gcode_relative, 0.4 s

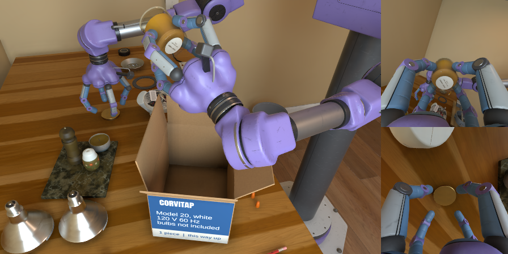R 695 -565 47, 0 0 -100, 98 -17 0, 86, tips 0 -53 179, 53 0 179, 0 53 179, -53 0 179. L 704 -144 443, -9 -95 31, -39 32 86, 61, tips 0 39 177, 39 -1 177, 0 -42 178, -42 -1 178. Camera 1028 312 678, -50 -59 -64, -77 64 1

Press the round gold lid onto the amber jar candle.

T1 G91 G1 X-0.1 Y0.6 Z-4.0 A0.0 B0.0 C0.0 S85.1
T1 M100 (thumb) 0.0 1.5 -0.5
T1 M100 (index) -1.9 0.1 -0.6
T1 M100 (middle) 0.0 -1.5 -0.5
T1 M100 (ring) 1.4 0.0 -0.5
T2 G91 G1 X0.0 Y0.0 Z0.0 A0.0 B0.0 C0.0 S46.4
